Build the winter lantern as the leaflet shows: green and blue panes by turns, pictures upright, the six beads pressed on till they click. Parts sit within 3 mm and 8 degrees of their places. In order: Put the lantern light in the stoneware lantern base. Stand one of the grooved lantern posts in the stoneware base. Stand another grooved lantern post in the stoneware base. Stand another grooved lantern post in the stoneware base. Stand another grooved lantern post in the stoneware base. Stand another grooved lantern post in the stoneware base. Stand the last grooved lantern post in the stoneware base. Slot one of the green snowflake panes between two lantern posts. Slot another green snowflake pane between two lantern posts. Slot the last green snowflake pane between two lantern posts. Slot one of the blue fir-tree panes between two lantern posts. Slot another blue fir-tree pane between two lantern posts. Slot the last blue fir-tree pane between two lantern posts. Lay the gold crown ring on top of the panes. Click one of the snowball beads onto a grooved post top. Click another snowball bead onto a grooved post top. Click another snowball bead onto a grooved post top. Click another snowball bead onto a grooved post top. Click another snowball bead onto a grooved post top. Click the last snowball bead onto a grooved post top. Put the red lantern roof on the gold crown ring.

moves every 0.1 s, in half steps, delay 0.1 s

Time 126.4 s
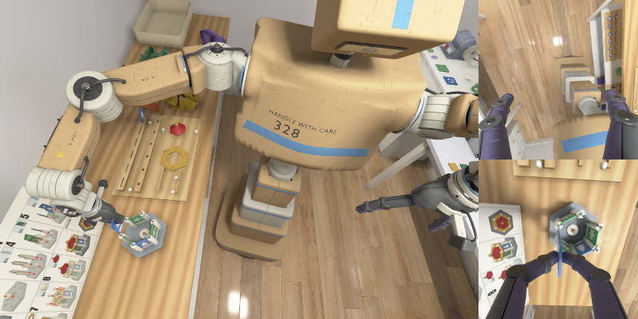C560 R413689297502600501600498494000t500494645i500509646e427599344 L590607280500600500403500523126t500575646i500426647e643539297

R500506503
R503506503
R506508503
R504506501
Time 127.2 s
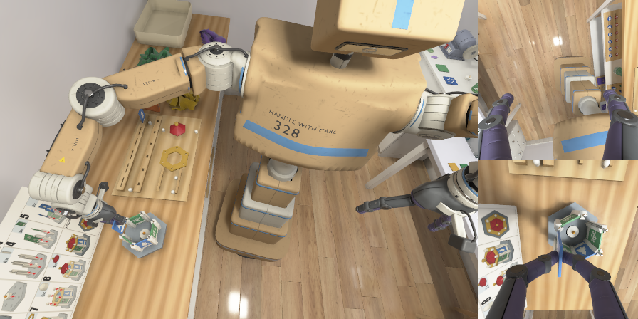C560 R413694297504600501600496494000t500494645i500509646e428601343 L590607280500600500403500523126t500575646i500426647e643539297

R504504501
R504502501
hold
hold
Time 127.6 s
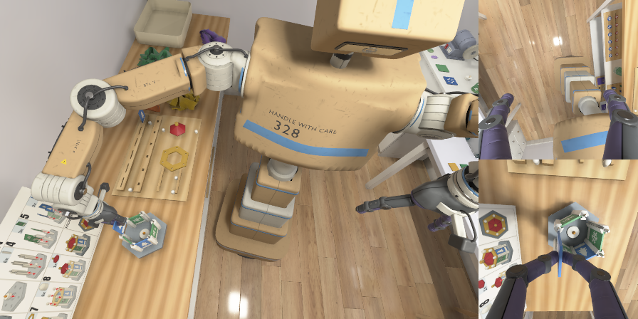C560 R413695297504600501600496494000t500494645i500509646e428602342 L590607280500600500403500523126t500575646i500426647e643539297

hold
R503510503
R503528503
R503542503i500476487
R503548503
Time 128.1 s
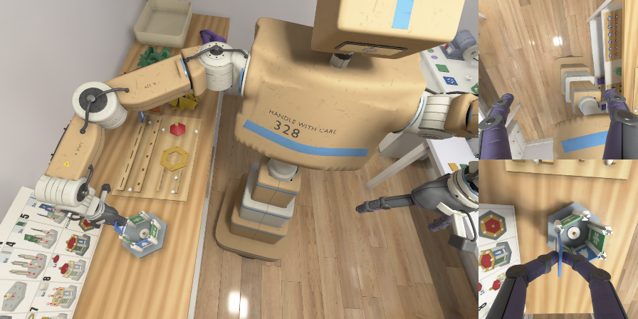C560 R413699297504600501600496494000t500494645i500509646e429604341 L590607280500600500403500523126t500575646i500426647e643539297

R504552501
R503548500
R503538500
R503528503
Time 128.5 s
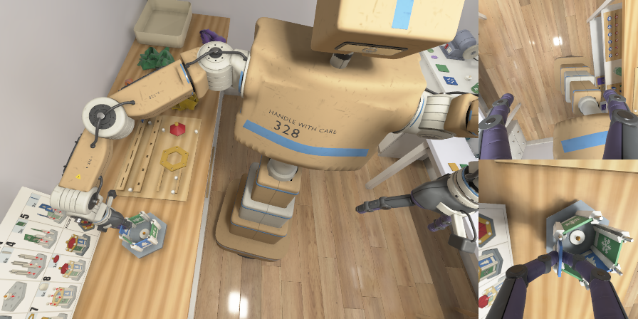C560 R413711297504600501600496494000t500494645i500509646e432611338 L590607280500600500403500523126t500575646i500426647e643539297

R503518503
R503510503
R503504503
hold
